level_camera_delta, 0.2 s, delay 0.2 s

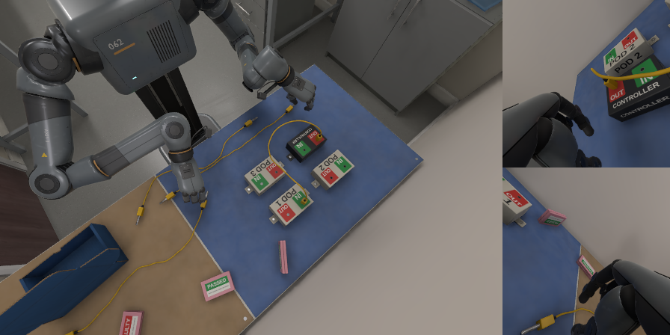R -177 694 160, -17 96 -24, 40 -16 -90, 16, tips 17 24 123, 26 69 125, 6 44 74, -13 40 66. L 177 701 493, 21 95 22, -90 10 42, 16, tips 16 -24 123, 25 -68 124, 6 -44 75, -13 -40 67. Base. Camera 800, -1 94 33, 100 1 0

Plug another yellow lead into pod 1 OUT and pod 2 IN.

R452513509487503514499t500500500i500501500m500500500r500500500 L486514515511497485501t500500500i500500500m500500500r500500499 B500500500
